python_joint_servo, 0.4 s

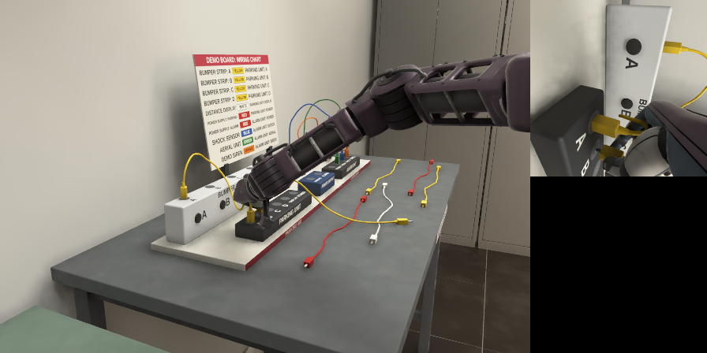R joints 80 75 -116 71 24 -60 50, 399 -674 73, -41 -70 -59, 86 -51 1, 1, tips 13 29 104, 13 48 105, 5 38 54, -8 36 48, -19 35 44. Torso joints 672. Base. Camera 447 273 396, -6 -96 -26, -100 7 -1
arm.servo_j([1.389, 1.317, -2.016, 1.248, 0.427, -1.046, 0.874])
arm.gripper.move(0.001)
arm.move_thumb(0.013, 0.029, 0.104)
arm.move_index(0.013, 0.048, 0.105)
arm.move_middle(0.005, 0.038, 0.054)
arm.move_ring(-0.008, 0.036, 0.048)
arm.move_little(-0.019, 0.035, 0.044)
torso.move(0.672)
base.move(0.000, 0.000, 0.000)

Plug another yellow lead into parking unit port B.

arm.servo_j([1.361, 1.309, -2.022, 1.236, 0.421, -1.032, 0.904])
arm.gripper.move(0.000)
arm.move_thumb(0.017, 0.060, 0.088)
arm.move_index(0.020, 0.015, 0.086)
arm.move_middle(0.006, 0.038, 0.053)
arm.move_ring(-0.009, 0.036, 0.047)
arm.move_little(-0.019, 0.035, 0.043)
